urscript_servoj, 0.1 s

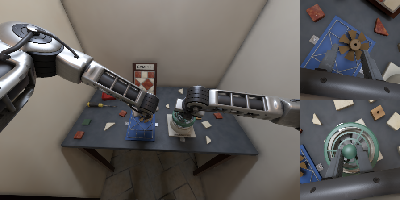R joints 68 46 -85 121 -133 91 95, 429 -176 119, 39 -14 -91, -34 -94 0, 27. L joints 101 7 -125 105 -119 70 128, 455 35 104, 51 15 -85, 32 -95 2, 46. Torso joints 470. Base. Head 0 45. Camera 121 0 525, 71 0 -71, 0 -100 0
servoj([1.1904, 0.7950, -1.4890, 2.1201, -2.3242, 1.5851, 1.6626]) # right
rq_move(193) # right
servoj([1.7582, 0.1156, -2.1897, 1.8295, -2.0851, 1.2200, 2.2376]) # left
rq_move(147) # left
set_torso([0.470])
set_base([0.000, 0.000, 0.0000])
set_head([-0.0014, 0.7848])

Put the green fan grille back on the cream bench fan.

servoj([1.1894, 0.7915, -1.4901, 2.1157, -2.3257, 1.5835, 1.6618]) # right
rq_move(215) # right
servoj([1.7084, 0.0517, -2.2208, 1.7625, -2.1463, 1.2022, 2.2124]) # left
set_base([0.000, 0.000, 0.0001])
